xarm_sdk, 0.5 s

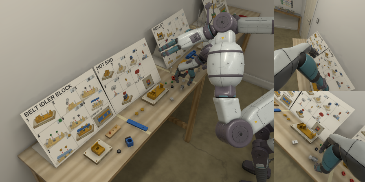R 670 133 52, 0 3 -100, 100 6 0, 29, tips 21 24 153, 22 92 155, 9 54 93. L 697 343 424, 66 -44 -61, -42 -89 19, 119, tips 21 13 152, 30 -130 154, 6 -130 154. Base. Camera 399 1344 1017, 33 -68 -65, -90 -44 0
right.set_servo_cartesian([670.1, 133.4, 52.4, -179.9, -2.0, 93.4])
right.set_gripper_position(206)
right.move_thumb(21.4, 23.8, 153.1)
right.move_index(22.0, 92.0, 154.6)
right.move_middle(8.7, 54.0, 92.7)
left.set_servo_cartesian([697.4, 343.2, 424.5, 162.7, -50.0, -11.7])
left.set_gripper_position(850)
left.move_thumb(21.4, 13.5, 151.9)
left.move_index(29.9, -129.6, 153.6)
left.move_middle(5.8, -130.1, 154.5)
base.move(0.0, 0.0, 0.0)

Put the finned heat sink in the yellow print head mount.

right.set_servo_cartesian([670.0, 132.3, 46.1, -179.6, -13.1, 93.4])
right.set_gripper_position(151)
right.move_thumb(21.6, 29.6, 152.9)
right.move_index(22.2, 86.5, 154.3)
right.move_middle(8.7, 55.0, 92.6)
left.set_servo_cartesian([697.4, 343.2, 424.4, 162.7, -50.0, -11.7])
